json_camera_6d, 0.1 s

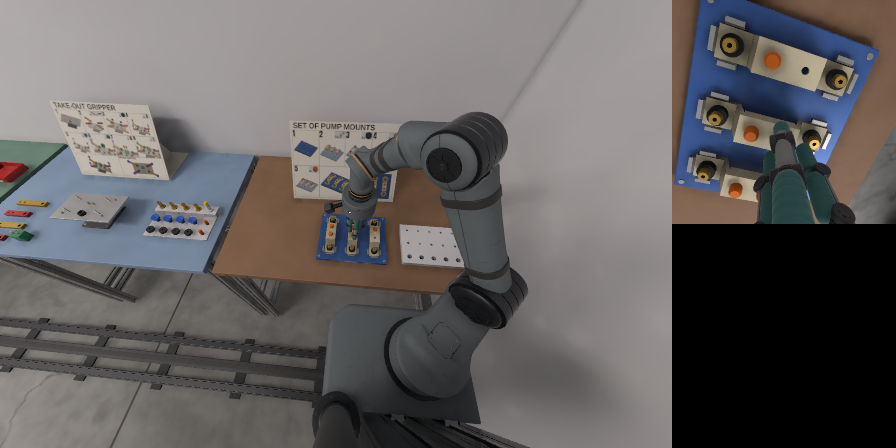R 65 27 778, -1 56 83, 82 48 -31, 23. Base. Head 5 56. Camera 1587, 0 -56 -83
{"arm": {"position": [0.065, 0.027, 0.778], "rotation": [0.574, -0.679, 0.457, 0.819, 0.480, -0.315], "gripper": 0.023}, "base": [0.000, 0.000, 0.000], "head": [0.086, 0.977]}

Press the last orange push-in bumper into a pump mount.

{"arm": {"position": [0.106, 0.035, 0.765], "rotation": [0.577, -0.677, 0.457, 0.817, 0.481, -0.318], "gripper": 0.026}, "base": [0.000, 0.000, 0.000], "head": [0.085, 0.977]}
